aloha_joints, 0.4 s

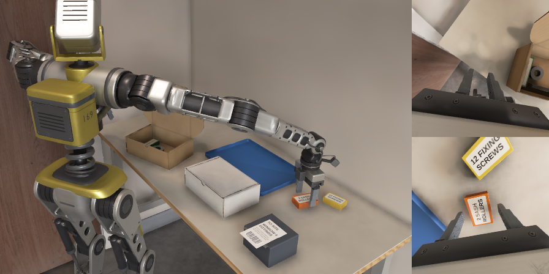R joints 38 83 -74 46 113 -62 4, 259 -706 33, -1 0 -100, -75 -67 0, 76. L joints 92 55 -114 134 51 -69 79, 379 178 133, 39 -5 -92, -17 -99 -2, 31. Torso joints 461. Base. Camera -962 -825 865, 82 33 -46, 38 -93 1
[1.605, 0.960, -1.985, 2.336, 0.898, -1.196, 1.374, 0.29, 0.671, 1.447, -1.297, 0.796, 1.966, -1.075, 0.072, 0.69, 0.461, 0.000, 0.000, 0.000]

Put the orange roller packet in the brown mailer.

[1.605, 0.960, -1.985, 2.335, 0.898, -1.196, 1.375, 0.29, 0.641, 1.387, -1.300, 0.720, 1.991, -1.046, 0.034, 0.69, 0.461, 0.000, 0.000, 0.000]
